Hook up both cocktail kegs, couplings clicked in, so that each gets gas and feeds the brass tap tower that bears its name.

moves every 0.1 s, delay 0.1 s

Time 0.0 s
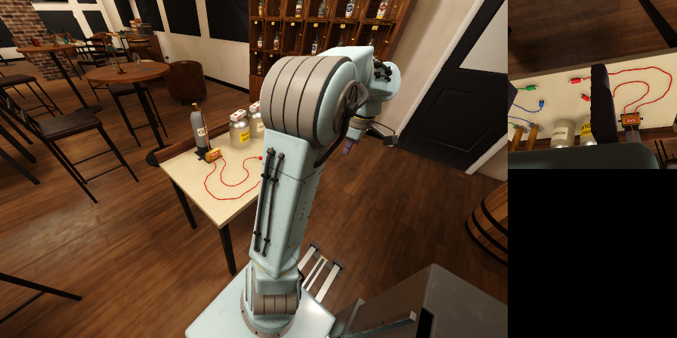C542 R569582369500600500430500428072e513520311

hold
B500498500
B500492500
B500483500
B500473500
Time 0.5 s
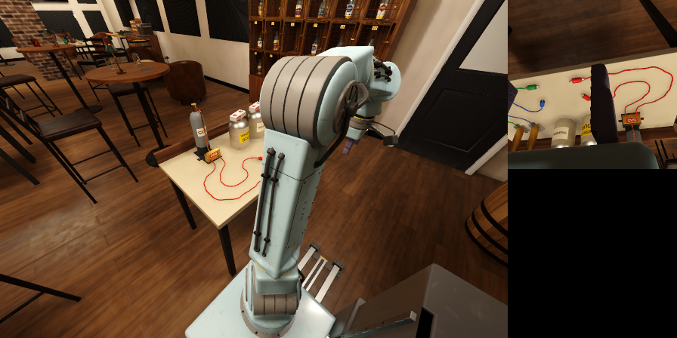C542 R569582369500600500430500428072e512520311

B500465500
B500458500
B500453500
B500447500
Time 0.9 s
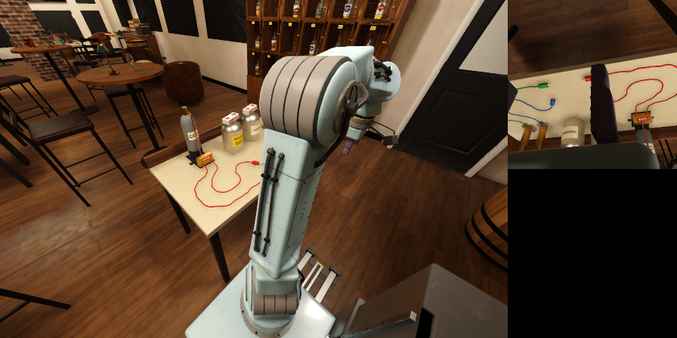C542 R569582369500600500430500428072e511520309

B500442500
B500438500
B500434500
B500433500
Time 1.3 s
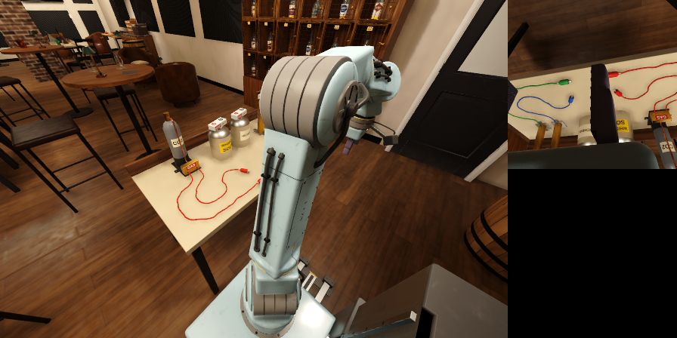C542 R569582369500600500430500428072e510520309

B500433500
B500433500
B500436500
B500438501
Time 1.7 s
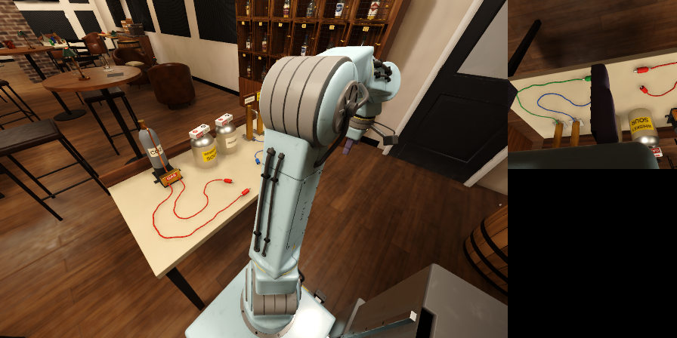C542 R569583369500600500430500428072e510520309

B500441501
B500445500
B500451500
B500459500
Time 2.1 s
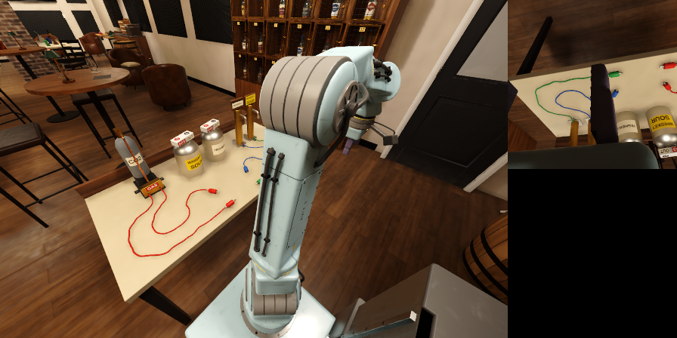C542 R569583369500600500430500428072e511520309

B500467500
B500474500
B500482500
B500490500
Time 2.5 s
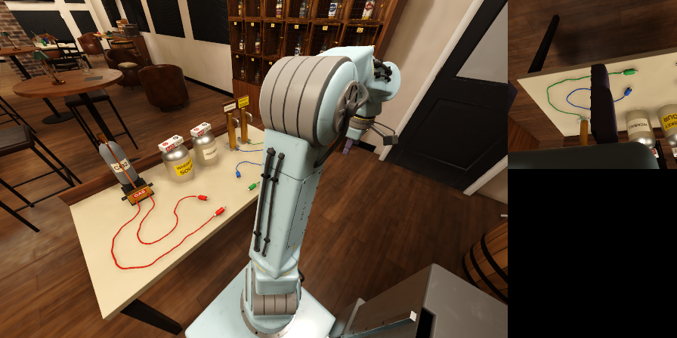C542 R569583369500600500430500428072e512520310

hold
hold
hold
hold
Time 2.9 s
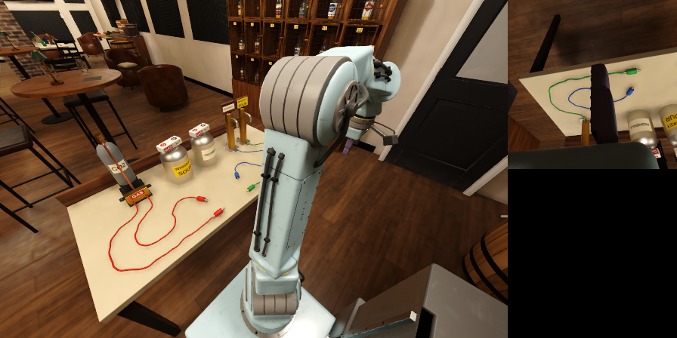C542 R569582369500600500430500428072e513520311

hold
R489502509500503500500
R477505518500507500500
R466513526499516499500
R462520529498526499500
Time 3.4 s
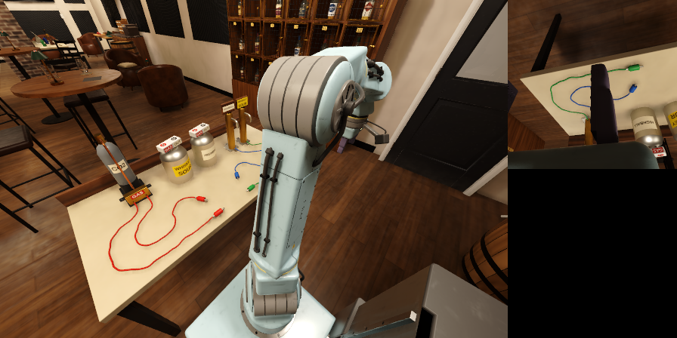C542 R564583373500600500427500432072e511520312

R462524529498532499500
R466524526498533499500
R468525523498534499500
R469526522498534499493
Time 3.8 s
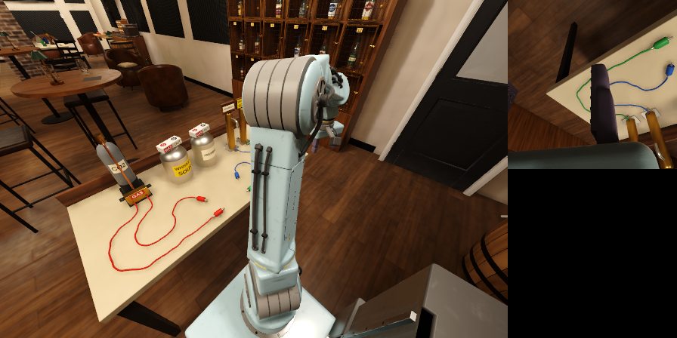C542 R548593385501600497405500469072e505522320

R470525521498534500500
R470525522498534500487
R469525522498533501500e475516528
R470524521498533501494
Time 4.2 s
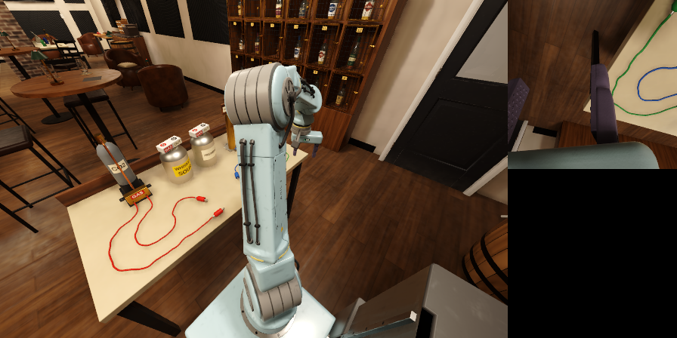C542 R535604394499600493402500520059e497527331

R471524521498534501500
R472525521499534501495
R471525521499533501500
R471525520499534502497
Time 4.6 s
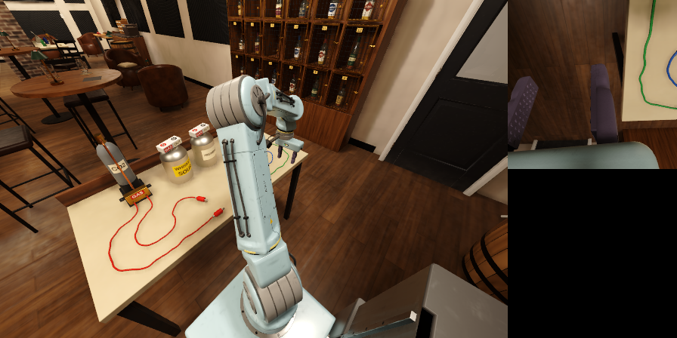C542 R522615404494600493424500565048e486535342

R472525520499534502500
R473525520499533502500
R473525520500533502500e473527518
R473525520500534502500
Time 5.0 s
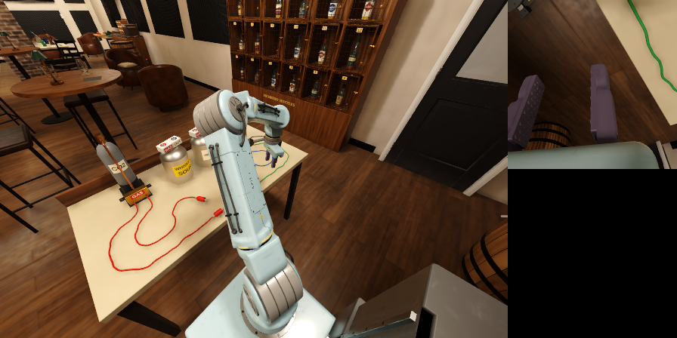C542 R509626413488599495466500594045e476545351

R473524520500533503500
R473525521501533503500
R473526521501534502500
R473525521501533502500
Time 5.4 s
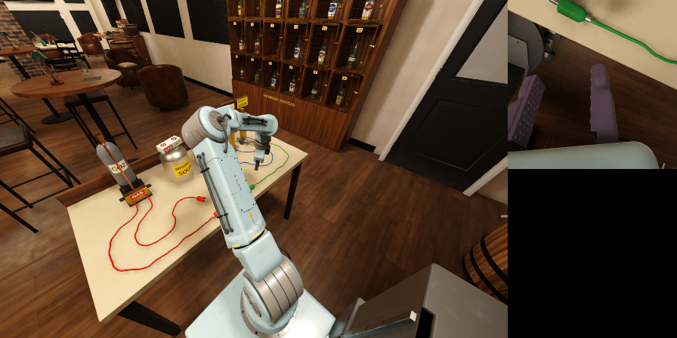C542 R497637422484599503516500599045e464558357

R474524521501533502500
R474525521502533502500e469540504
R473526521502534502500
R475525520502533502500
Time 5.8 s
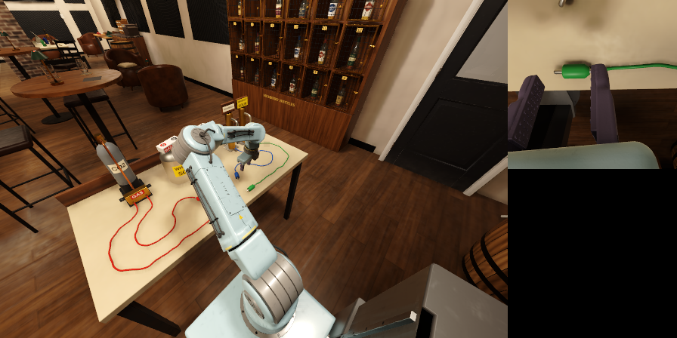C542 R486648431485598512562500578045e451573360

R479524517502531501500
R481523515502528501500
R487519510502522500500
R494514506502516500500
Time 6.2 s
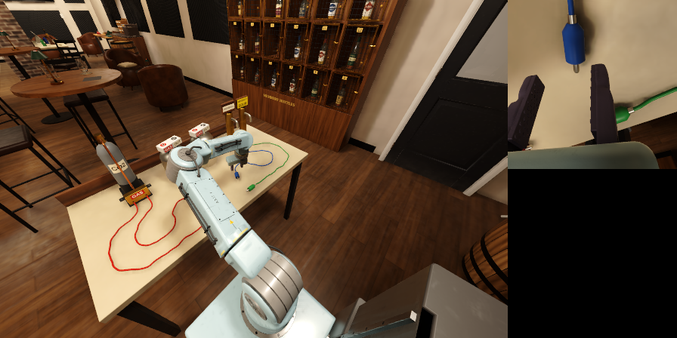C542 R476659439490597520591501541045e441590360

R498508503501509500500
hold
hold
hold
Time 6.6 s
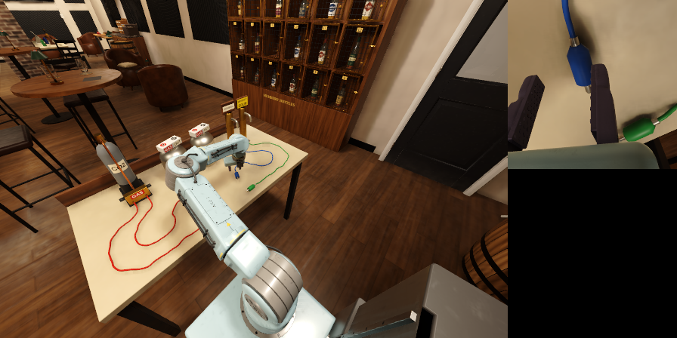C542 R474663440494597523596500526045e438596360

R500506498497499499500
R499513497493499498500
R500517497489499497500
R501517497487499496500
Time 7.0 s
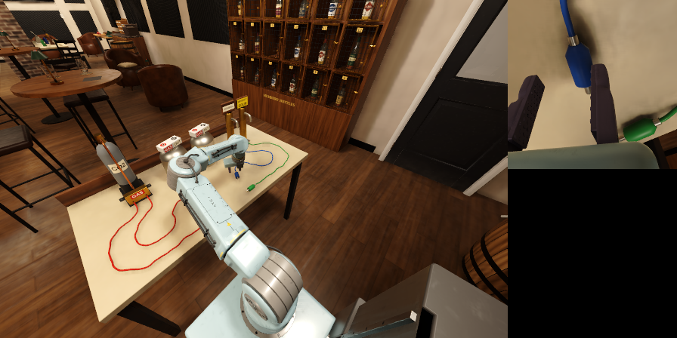C542 R474666439496599516596500528045e438598361

R501515497489500497500
R500514498492500498500
R500511499495500499500
R500508500498500500460e500509501
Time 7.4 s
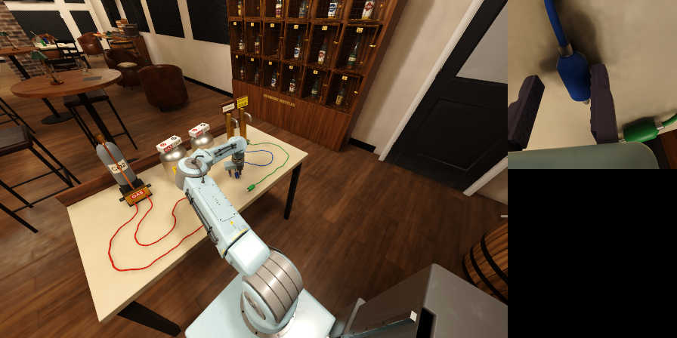C542 R474673438500600501596500528045e442603365

R499504500500500500460
R497502499500500500460
R497500499500500500469
hold
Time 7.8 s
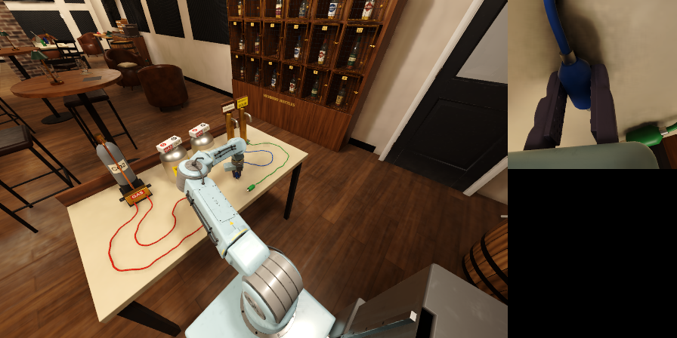C542 R473675438500600500596500528021e442605366

hold
hold
hold
R498487503503499501500
